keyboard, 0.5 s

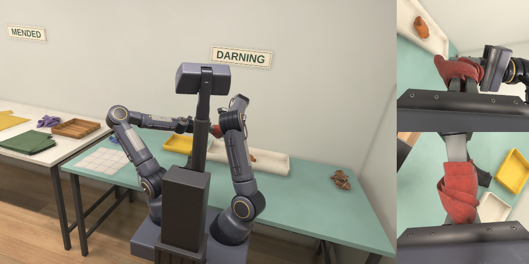R 177 557 1292, -31 93 20, -33 -31 89, 17. L 147 527 1271, 89 21 40, 30 -93 -19, 9. Base. Camera 861, 3 40 92, 100 -8 0

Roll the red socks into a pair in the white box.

R> d4 f2 w2 x6
